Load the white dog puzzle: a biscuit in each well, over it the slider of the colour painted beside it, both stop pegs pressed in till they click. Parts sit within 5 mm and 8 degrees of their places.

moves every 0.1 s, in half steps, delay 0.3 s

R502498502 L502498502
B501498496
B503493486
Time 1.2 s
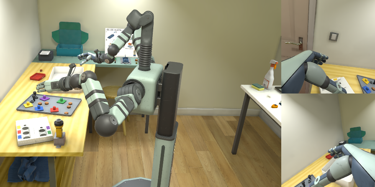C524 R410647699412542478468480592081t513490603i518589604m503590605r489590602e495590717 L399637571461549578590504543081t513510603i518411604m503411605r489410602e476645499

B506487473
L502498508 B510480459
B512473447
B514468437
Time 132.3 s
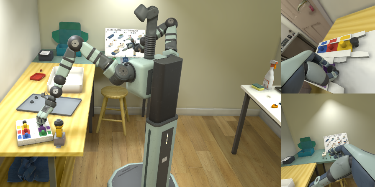C524 R479647795415542531525480595081t513490603i518589604m503590605r489590602e558590762 L373712604486599508536498593007t517475604i513448605m506463553r491464547e416604646

L504498499t500500499i500500499
Lt500502500i500498500
L502494499t498505500i500494500m500500502r500501502
L502484500t496505500m500500505r500501504
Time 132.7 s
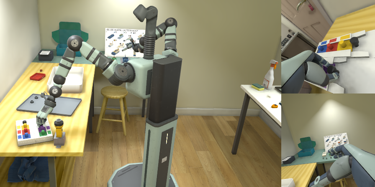C524 R478647795415542531525480595081t513490603i518589604m503590605r489590602e558590762 L373712604487599508536497593010t517477604i513446605m506463553r491464547e416604646

L502474500t496502500r500501504
L500468498i500499500m500500505r500501505
L499468496t499499501m500500504r501501504
L495478488m500501504r501501503
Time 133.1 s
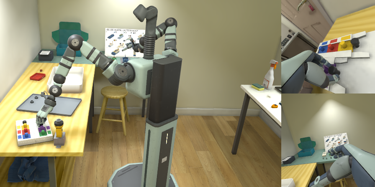C524 R478646795415542531525480595081t513490603i518589604m503590605r489590602e558590762 L373710604487599508536497593017t515482604i513441605m506463556r491465550e417603646

L488488481r500500502
L488502481
L492512484
L498516491
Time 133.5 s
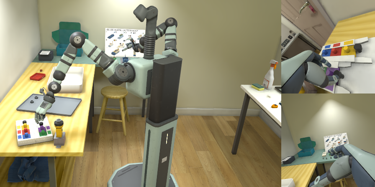C524 R478646795415542531525480595081t513490603i518589604m503590605r489590602e558590762 L372705603487599508536497593016t513481605i513440605m506463562r492466555e420599646

L502514499
L505516503
L507524504
L505530503t499501500
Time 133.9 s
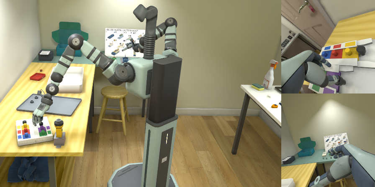C524 R478646795415542531525480595081t513490603i518589604m503590605r489590602e558590762 L370707600486599508536498593016t513481605i513440605m506464562r491466555e418601643

L504534501t499502500
L504534501t498504501
hold
Lt497506502
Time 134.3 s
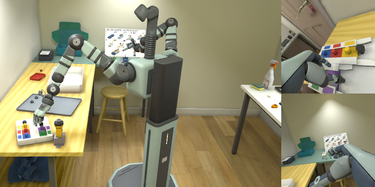C524 R479647796415542531525480595081t513490603i518589604m503590605r489590602e558590762 L371707600485599508536498593013t514478603i513440605m506464562r491466555e417602643

hold
L500532498t497507503
L496534499t497508503
L492536500t497508503
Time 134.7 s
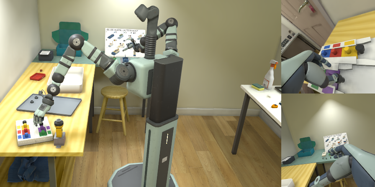C524 R479647796415542531525480595081t513490603i518589604m503590605r489590602e558590762 L371707601485599508536497593013t514478603i513440605m506464562r491466555e417602643

L493538502t497508502
L497504497500500500500t497506501i500499500
L500506500
hold
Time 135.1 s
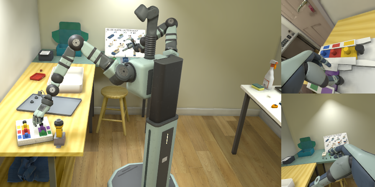C524 R479647795415542531525480595081t513490603i518589604m503590605r489590602e558590762 L370708600486599509536497593018t512482605i513440605m506464562r491466555e417603642

R502500499 Lt501502500
Lt502501500
L500498498500500500500t502501500
Lt502500500
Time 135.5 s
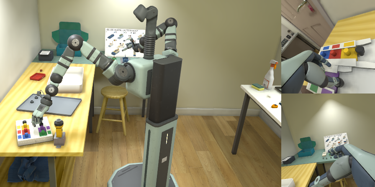C524 R478647795415542531525480595081t513490603i518589604m503590605r489590602e558590762 L369708600486599509536496593021t510485605i513439605m506464562r491466555e417602642

Lt501499500
Lt501497499
L504498501t501496499
Lt501499499i500499500
